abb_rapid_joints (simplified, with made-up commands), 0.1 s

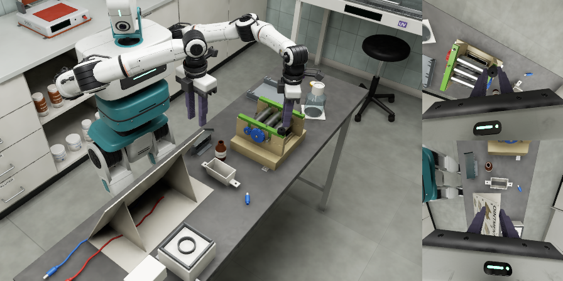R joints 124 10 -96 65 -60 104 145, 480 -38 315, 0 0 -100, 100 4 0, 40. L joints 112 27 -109 51 -69 96 66, 600 272 208, 0 -1 -100, 70 -71 1, 28. Torso joints 378. Base. Camera 1251 -694 1122, -55 51 -66, 68 73 0
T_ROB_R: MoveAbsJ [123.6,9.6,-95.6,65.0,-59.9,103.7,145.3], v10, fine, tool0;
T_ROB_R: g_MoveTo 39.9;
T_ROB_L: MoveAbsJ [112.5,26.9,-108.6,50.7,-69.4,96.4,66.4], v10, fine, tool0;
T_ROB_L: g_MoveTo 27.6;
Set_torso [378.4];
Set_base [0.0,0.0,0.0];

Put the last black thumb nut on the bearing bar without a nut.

T_ROB_R: MoveAbsJ [123.6,10.0,-95.6,65.3,-59.9,103.6,145.4], v80, fine, tool0;
T_ROB_L: MoveAbsJ [112.3,26.2,-108.6,49.9,-69.4,96.8,65.9], v100, fine, tool0;
T_ROB_L: g_MoveTo 0.3;
Set_base [-0.5,0.2,1.3];
